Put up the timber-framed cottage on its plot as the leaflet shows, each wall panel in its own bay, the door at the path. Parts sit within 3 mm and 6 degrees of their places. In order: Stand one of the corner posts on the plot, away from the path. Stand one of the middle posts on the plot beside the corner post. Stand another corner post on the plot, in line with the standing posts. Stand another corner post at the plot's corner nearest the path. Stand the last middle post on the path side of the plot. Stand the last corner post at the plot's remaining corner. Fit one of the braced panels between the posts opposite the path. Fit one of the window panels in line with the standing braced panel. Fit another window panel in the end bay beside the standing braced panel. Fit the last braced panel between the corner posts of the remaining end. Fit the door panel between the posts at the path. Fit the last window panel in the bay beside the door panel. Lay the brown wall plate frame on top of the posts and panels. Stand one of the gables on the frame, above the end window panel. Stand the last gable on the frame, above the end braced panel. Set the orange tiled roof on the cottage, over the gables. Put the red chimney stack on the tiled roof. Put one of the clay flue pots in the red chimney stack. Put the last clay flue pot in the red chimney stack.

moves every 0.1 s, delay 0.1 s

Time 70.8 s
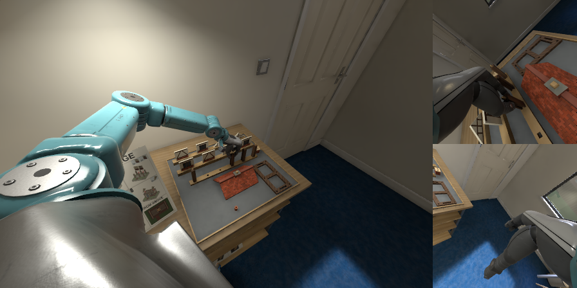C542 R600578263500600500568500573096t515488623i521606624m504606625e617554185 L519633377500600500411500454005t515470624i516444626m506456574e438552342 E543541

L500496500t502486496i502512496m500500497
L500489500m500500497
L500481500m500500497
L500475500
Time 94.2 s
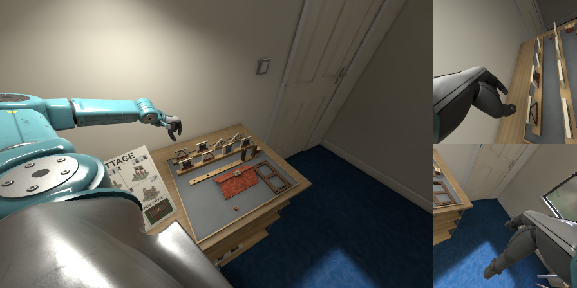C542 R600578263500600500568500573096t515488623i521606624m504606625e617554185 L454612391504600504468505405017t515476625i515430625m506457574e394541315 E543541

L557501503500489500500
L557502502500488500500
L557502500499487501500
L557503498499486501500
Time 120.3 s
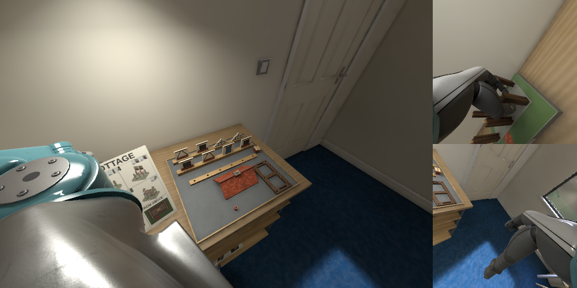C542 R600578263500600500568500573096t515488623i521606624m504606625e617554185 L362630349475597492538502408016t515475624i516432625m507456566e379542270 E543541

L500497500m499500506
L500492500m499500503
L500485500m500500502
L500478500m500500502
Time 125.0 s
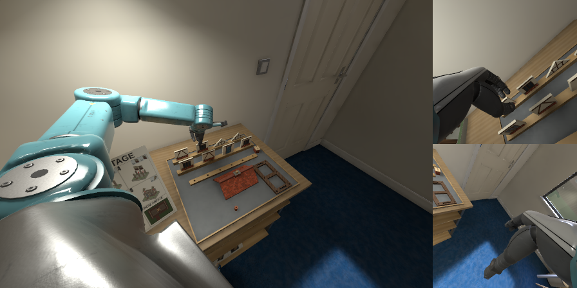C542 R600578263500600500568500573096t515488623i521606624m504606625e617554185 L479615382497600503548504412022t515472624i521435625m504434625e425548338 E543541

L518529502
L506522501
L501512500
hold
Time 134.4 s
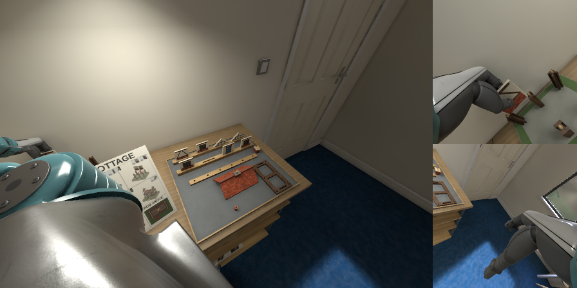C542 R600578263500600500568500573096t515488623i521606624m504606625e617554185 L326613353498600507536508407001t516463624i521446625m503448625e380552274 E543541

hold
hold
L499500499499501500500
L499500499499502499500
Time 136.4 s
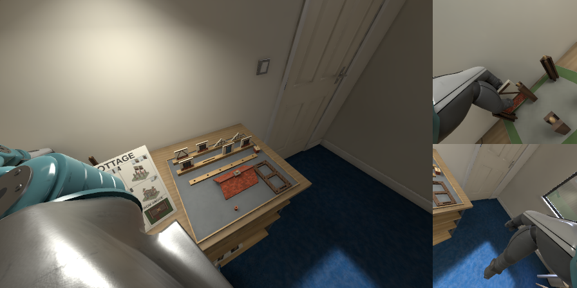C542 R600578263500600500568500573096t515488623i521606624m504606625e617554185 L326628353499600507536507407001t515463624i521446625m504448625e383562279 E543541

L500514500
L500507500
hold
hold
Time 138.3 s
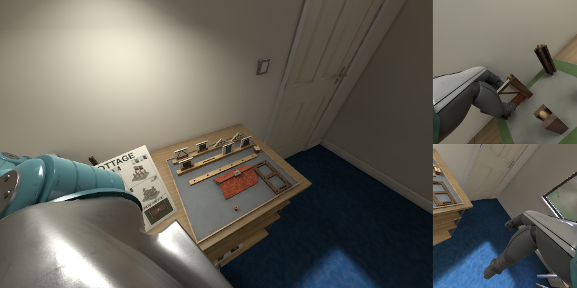C542 R600578263500600500568500573096t515488623i521606624m504606625e617554185 L326635353499600507536507407022t515472624i521435625m504435625e385567282 E543541

L500490500
L500481500
L500475500
L500472500
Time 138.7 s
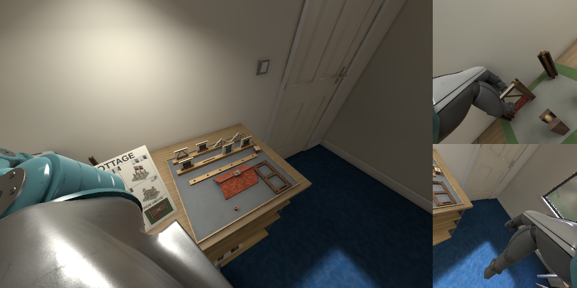C542 R600578263500600500568500573096t515488623i521606624m504606625e617554185 L326629353499600507537507407022t515472624i521435625m504435625e383564280 E543541

L500471500
L508475505500501499500e495477491
L524482513499502499500e494477493
L538489521499504499500e496479496
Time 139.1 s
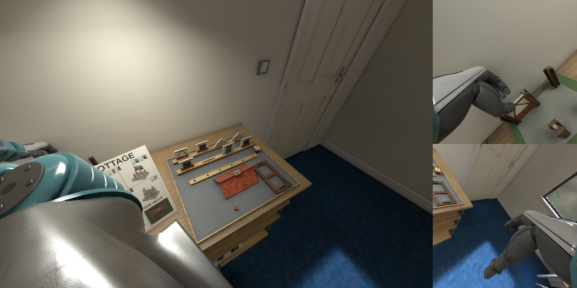C542 R600578263500600500568500573096t515488623i521606624m504606625e617554185 L328618354500600507536507407022t515472624i521435625m504435625e381556276 E543541

L544493524499504499500e498478499
L547496524499504499500e498478506
L549498523499505499500e500478508
L550499523499505500500e501479513
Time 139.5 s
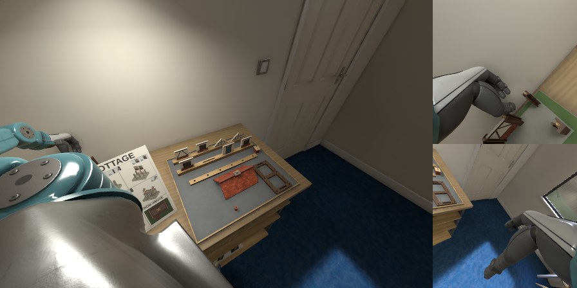C542 R600578263500600500568500573096t515488623i521606624m504606625e617554185 L347615364501600505530505405022t515472624i521435625m504435625e379546275 E543541

L550500522499504500500e502482517
L551500521499503499500
L551500519500503499500
L551500518500503499500
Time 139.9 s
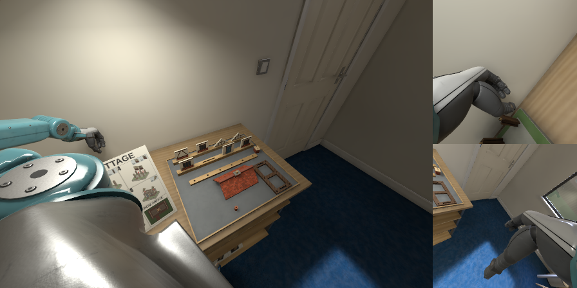C542 R600578263500600500568500573096t515488623i521606624m504606625e617554185 L369615373501600503524503403022t515472624i521435625m504435625e380537282 E543541

L551500518499502499500
L551501518499502499500e504508517
L552502517
L552502516
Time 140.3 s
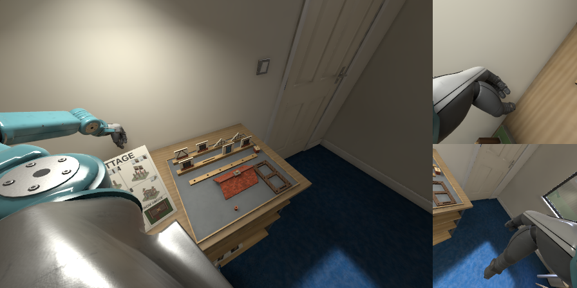C542 R600578263500600500568500573096t515488623i521606624m504606625e617554185 L391615381502600503521502402022t515472624i521435625m504435625e382537290 E543541

L552502515
L552502514
L553502514500499500500
L553503513500498501500
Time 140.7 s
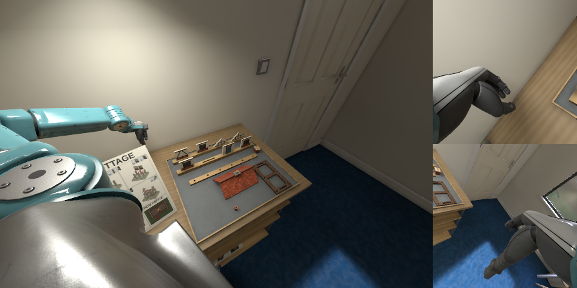C542 R600578263500600500568500573096t515488623i521606624m504606625e617554185 L413616387502600503521502402022t515472624i521435625m504435625e386540300 E543541

L553504513500498501500
L553504512500497500500
L552503512500496500500
L552504512500495501500
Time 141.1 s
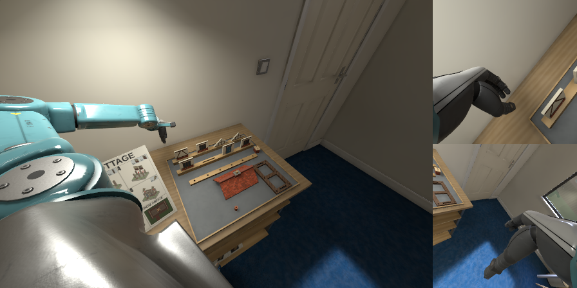C542 R600578263500600500568500573096t515488623i521606624m504606625e617554185 L436618392501600502525502403022t515472624i521435625m504435625e394543315 E543541

L553505511500494501500
L553506511500493500500
L553506511500492500500e545504532
L552508510501491501500e551504530
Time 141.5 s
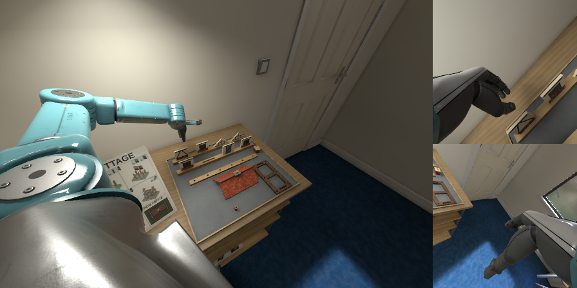C542 R600578263500600500568500573096t515488623i521606624m504606625e617554185 L459620397500600502534502406022t515472624i521435625m504435625e410545330 E543541

L551509510501490501500e554506526
L541513507500491501500
L523515505501495501500
L508513502
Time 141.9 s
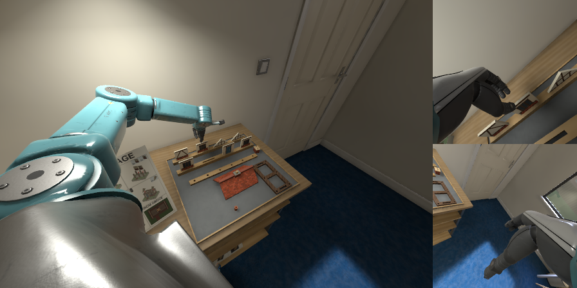C542 R600578263500600500568500573096t515488623i521606624m504606625e617554185 L477625401498600503546503411022t515472624i521435625m504435625e431548341 E543541

hold
L500501500
L501500500
hold
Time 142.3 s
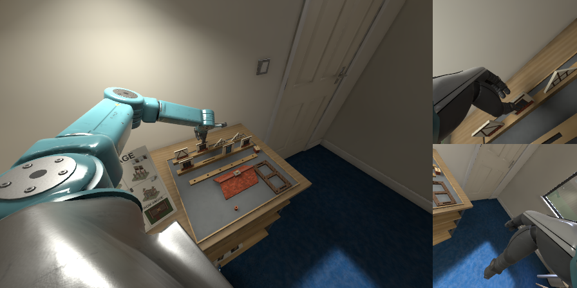C542 R600578263500600500568500573096t515488623i521606624m504606625e617554185 L479627401498600504547504412022t515472624i521435625m504435625e435550342 E543541

hold
hold
L500506500
L501512500
L501517500
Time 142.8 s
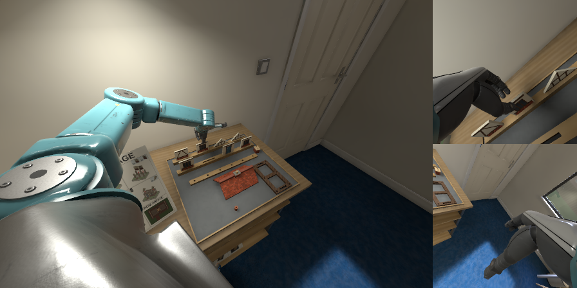C542 R600578263500600500568500573096t515488623i521606624m504606625e617554185 L479628401498600504547504412022t515472624i521435625m504435625e435550342 E543541

L501519501
L501519501
L500518500
L500516499
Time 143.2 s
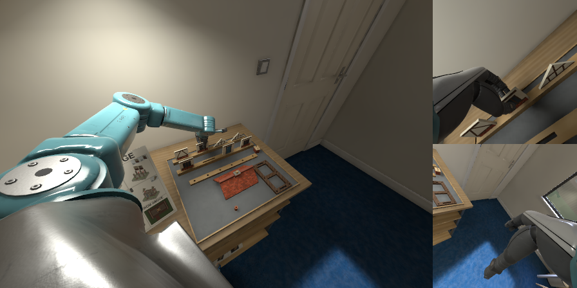C542 R600578263500600500568500573096t515488623i521606624m504606625e617554185 L479636402498600503547504412022t515472624i521435625m504435625e438554342 E543541

L500513500
L500507500
L500502500
hold
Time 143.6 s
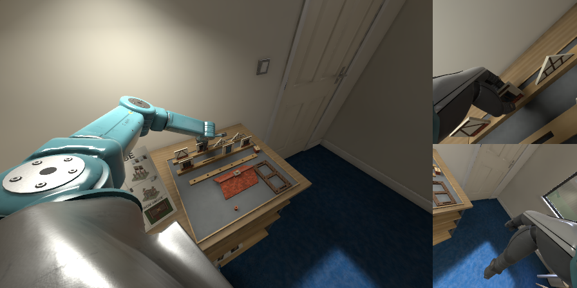C542 R600578263500600500568500573096t515488623i521606624m504606625e617554185 L479641402498600504547504412022t515472624i521435625m504435625e440556342 E543541

hold
Lt500494500i500505500m500504500
hold
Li500505500
Lt500495500i500505500m500504500
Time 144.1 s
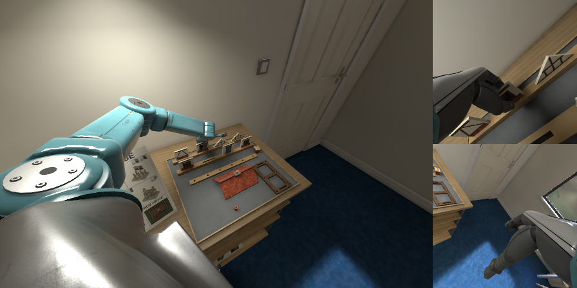C542 R600578263500600500568500573096t515488623i521606624m504606625e617554185 L479641401498600504547504412014t515467624i521439625m504438625e440556342 E543541

Lt500496500i500505500m500504501
Lt500496500i500505500
Lt500495500i500506500m500505500
Lt500495500i500506500m500506500
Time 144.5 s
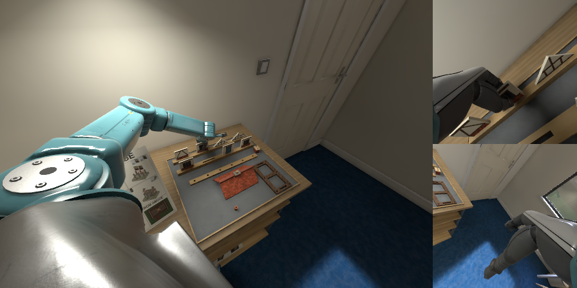C542 R600578263500600500568500573096t515488623i521606624m504606625e617554185 L479641401498600504547504412005t515463625i521444626m504442626e440556342 E543541

Lt500500499i500501500m500506500
Lt500496498i500504498m500501499
Lt501490496i499506497m500501498
Lt501484495i499509497m500502498
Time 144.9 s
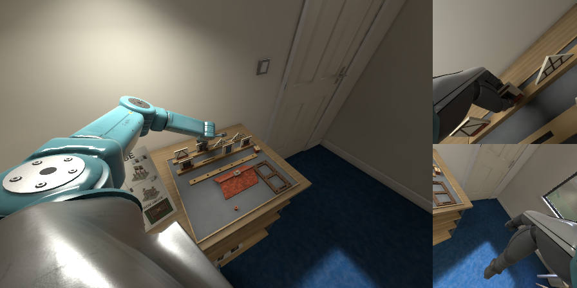C542 R600578263500600500568500573096t515488623i521606624m504606625e617554185 L479641401498600504547504412003t515464625i521446626m504445626e440556342 E543541

L500497500t501484495i499509497m500503498
L500491500i499510496m500504498
L500484500e495489501
L500477500
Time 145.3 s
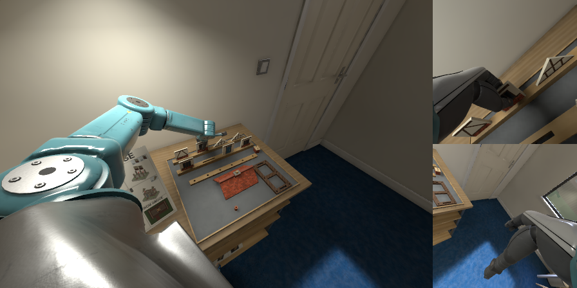C542 R600578263500600500568500573096t515488623i521606624m504606625e617554185 L479639401498600504547504412001t515461624i521446626m504445625e439556342 E543541

L500476500
L500480500
L499488500
hold
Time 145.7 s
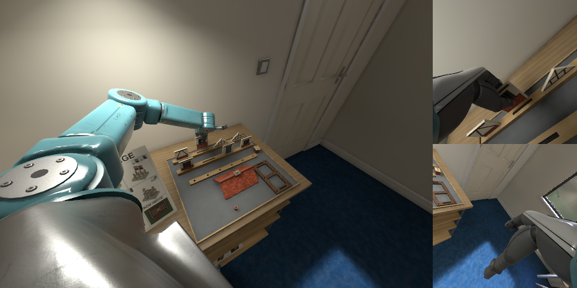C542 R600577263500600500568500573096t515488623i521606624m504606625e617554185 L479630401498600504547504412001t515461624i520446626m504445625e436551342 E543541

L500499500
hold
hold
hold
L497491500
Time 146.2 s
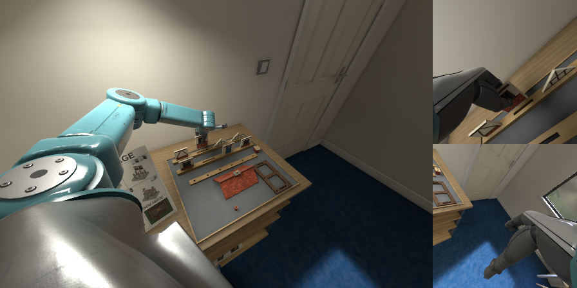C542 R600578263500600500568500573096t515488623i521606624m504606625e617554185 L479629401498600504547504412001t515461624i520446626m504445625e436550342 E543541

L492481498
L480473494499499500500
L466469491
L456471489
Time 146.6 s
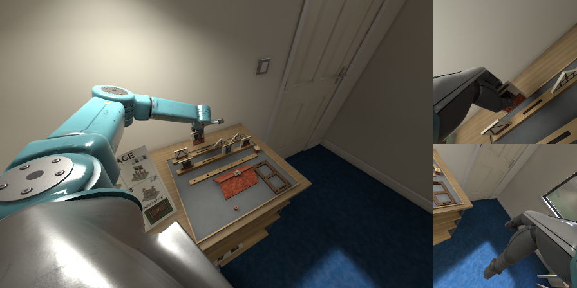C542 R600578263500600500568500573096t515488623i521606624m504606625e617554185 L473620400498600503547504412001t515461624i520446626m504445625e429548340 E543541

L451476488
L448481488500499500500
L447484488
L447486488
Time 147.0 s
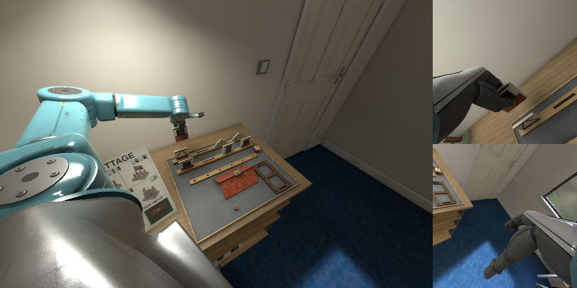C542 R600578263500600500568500573096t515488623i521606624m504606625e617554185 L452611395498600503548504412001t515461624i520446626m504445625e410544330 E543541

L446488489
L446490489e467501463
L445491489e470502461
L445492489e474502460
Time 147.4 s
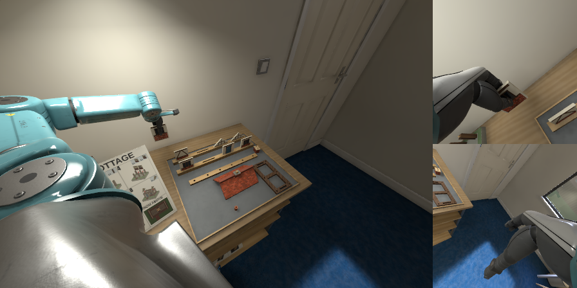C542 R600577263500600500568500573096t515488623i521606624m504606625e617553185 L429605390498600503548504412001t515461624i520446626m504445625e394543315 E543541

L445493488
L445494488
L446495488
L446496487
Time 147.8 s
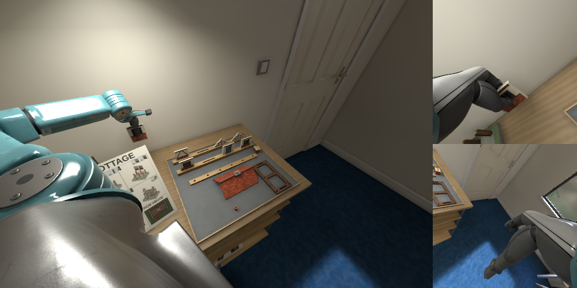C542 R600578263500600500568500573096t515488623i521606624m504606625e617554185 L405603385498600503548504412001t515461624i520446626m504445625e385543299 E543541

L445496485501499500500e490501467
L445497484e492502469
L446498483501500500500e494500473
L447499482e496499477
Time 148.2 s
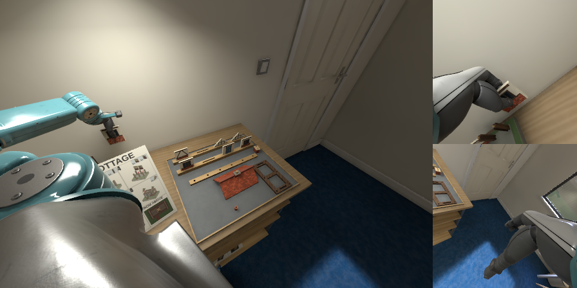C542 R600578263500600500568500573096t515488623i521606624m504606625e617554185 L382601378498600504549504413001t515461624i520446626m504445625e381543285 E543541

L447501480e497500478
L448503479501500501500
L449505477
L451510476
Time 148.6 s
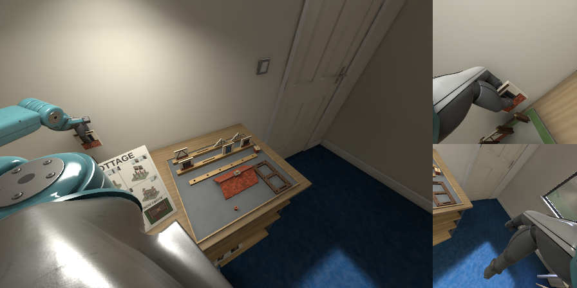C542 R600577263500600500568500573096t515488623i521606624m504606625e617554185 L359602370498600505548505413001t515461624i520446626m504445625e379543275 E543541

L457513478
L473517485
L489518493501499501500
L498512499
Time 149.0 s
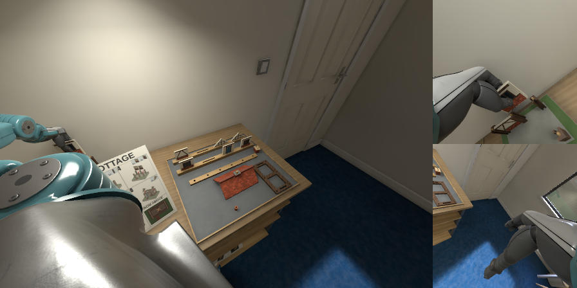C542 R600578263500600500568500573096t515488623i521606624m504606625e617554185 L344608362498600506548506413001t515461624i520446626m504445625e379545271 E543541

L500505500500500500500
hold
hold
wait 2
L501501501
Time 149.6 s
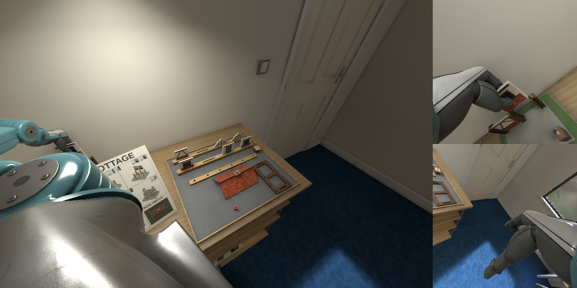C542 R600578263500600500568500573096t515488623i521606624m504606625e617554185 L344610362498600506549506413001t515461624i520446626m504445625e379547271 E543541

L501504501
L501506501
L500507500500499500500
L500507500
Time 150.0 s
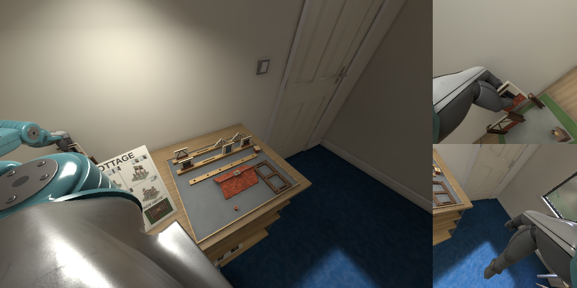C542 R600578263500600500568500573096t515488623i521606624m504606625e617554185 L344612362498600506549506413001t515461624i520446626m504445625e379548271 E543541

L500507500
L500507500
L500506500
Le501507498
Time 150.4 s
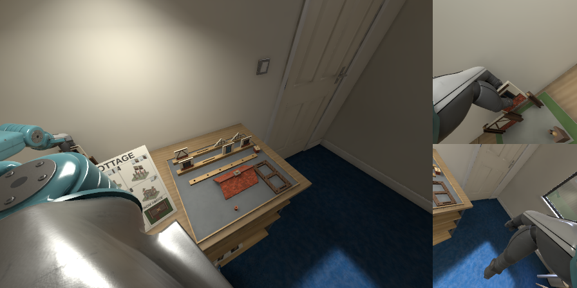C542 R600578263500600500568500573096t515488623i521606624m504606625e617554185 L344615362498600506549506413001t515461624i520446626m504445625e379549272 E543541

hold
hold
L500500500
hold
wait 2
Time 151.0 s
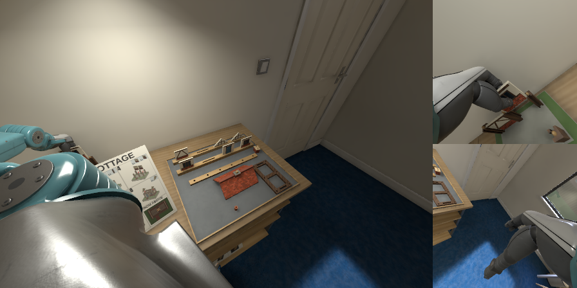C542 R600577263500600500568500573096t515488623i521606624m504606625e617554185 L344616362497600506549506413001t515461624i520446626m504445625e379551272 E543541

L500506500
L500512500
L500518500
L500521500
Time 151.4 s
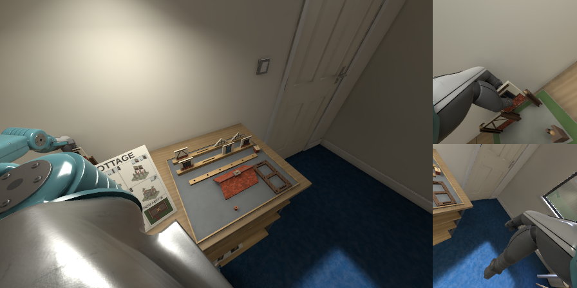C542 R600577263500600500568500573096t515488623i521606624m504606625e617554185 L344619362498600506549506413001t515461624i520446626m504445625e380552272 E543541

L499523500500501500500
L499523500
L500522500
L500520500
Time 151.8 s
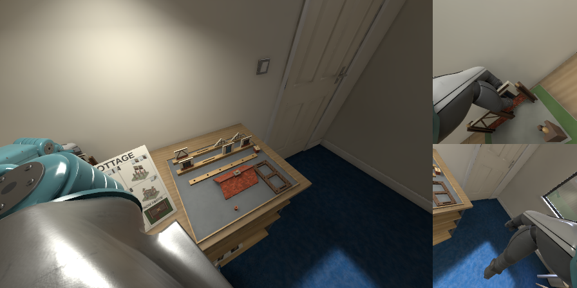C542 R600577263500600500568500573096t515488623i521606624m504606625e617554185 L344629362498600506549506413001t515461624i520446626m504445625e381556275 E543541

L500515500
L500510500
L500505500
hold
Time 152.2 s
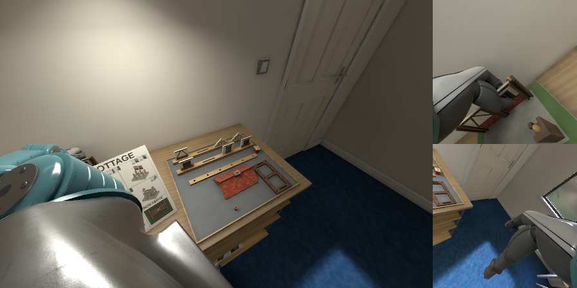C542 R600577263500600500568500573096t515488623i521606624m504606625e617554185 L344635362498600506549506413001t515461624i520446626m504445625e382560276 E543541

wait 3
Lt501493498i500505498m500503499
Lt500499500i500501500m500501500
Lt500501500i500499500m500499500
Lt500502500i500498500m500498500
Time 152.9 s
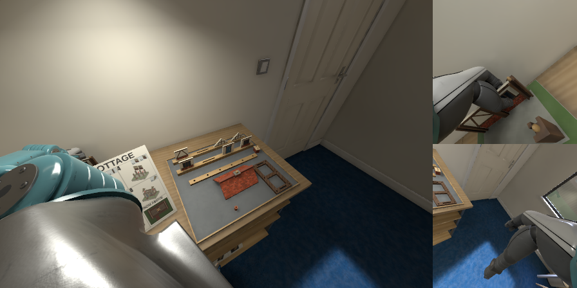C542 R600577263500600500568500573096t515488623i521606624m504606625e617554185 L344635362498600506549506413002t515462625i520445626m504444625e382560277 E543541

Li500498500m500497500
Lt500502500i500497500m500497500
Lt500508500i500491500m500492500
hold
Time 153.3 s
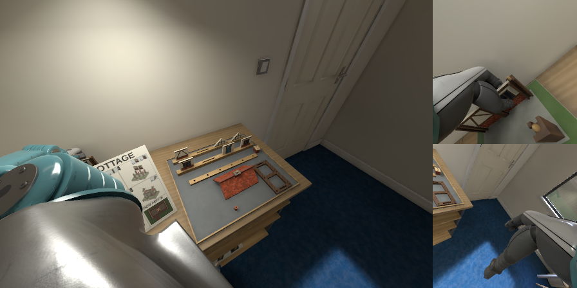C542 R600577263500600500568500573096t515488623i521606624m504606625e617554185 L344635362498600506549506413007t515464625i520443626m504442626e382560276 E543541

L500500500
Li501498500
hold
hold
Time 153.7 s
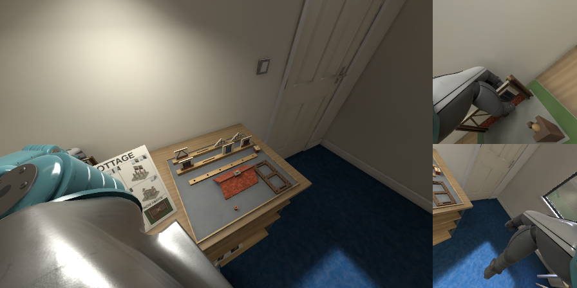C542 R600577263500600500568500573096t515488623i521606624m504606625e617554185 L344635362498600506549506413022t515471625i521435626m504435626e382560276 E543541

L500496500
L500489500
L500481500
L500475500
L500472499
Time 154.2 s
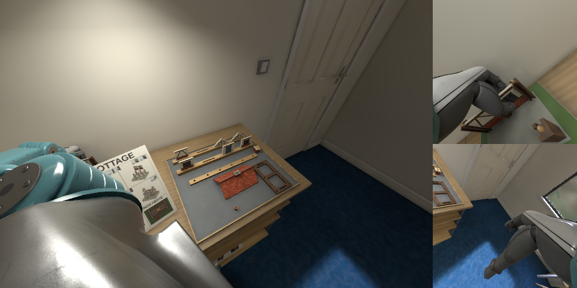C542 R600577263500600500568500573096t515488623i521606624m504606625e617554185 L344630362498600506549506413022t515472625i521435626m504435626e381558275 E543541

L500471500
L509472503501501500500
L525474509501503500500
L539478513501504500500
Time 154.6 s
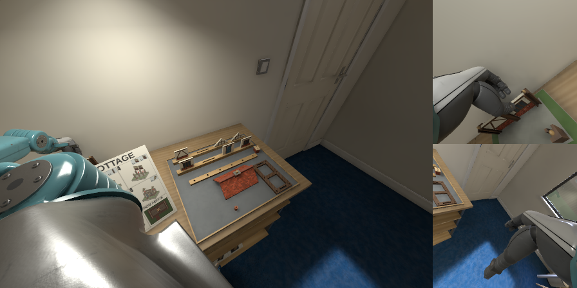C542 R600577263500600500568500573096t515488623i521606624m504606625e617554185 L345618363497600507548507413022t515472625i521435626m504435626e380551272 E543541

L547482514500504500500e499493499
L551484513500504500500e500499499
L553486512501503500500
L555489510501502500500
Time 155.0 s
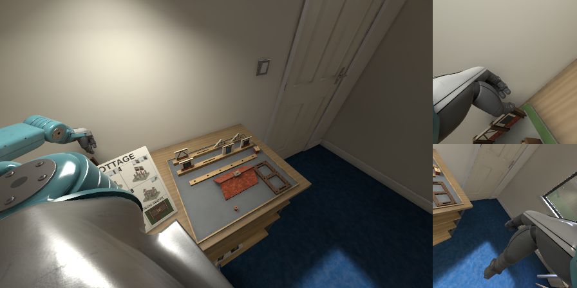C542 R600578264500600500568500573096t515488623i521606624m504606625e617554185 L364611368497600507543508410022t515472625i521435626m504435626e379549272 E543541

L555489508500502500500
L554491505
L555492504e502504517
L556493503500499500500e503506521
